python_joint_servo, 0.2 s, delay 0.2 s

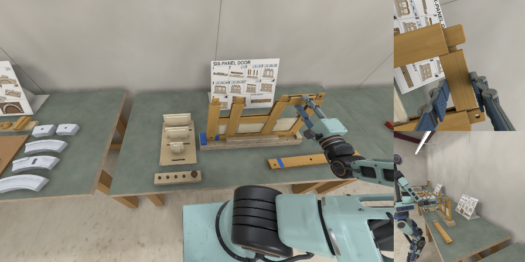R joints 107 49 41 128 98 59 -85, 432 -345 297, 100 0 0, 0 0 100, 39. Torso joints 360. Base. Camera -6 130 729, 61 -5 -79, -8 -100 0
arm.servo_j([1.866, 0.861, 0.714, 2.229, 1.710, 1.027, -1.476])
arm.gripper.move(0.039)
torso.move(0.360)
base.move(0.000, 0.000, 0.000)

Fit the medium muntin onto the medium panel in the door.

arm.servo_j([1.838, 0.989, 0.664, 2.191, 1.686, 1.026, -1.565])
arm.gripper.move(0.028)
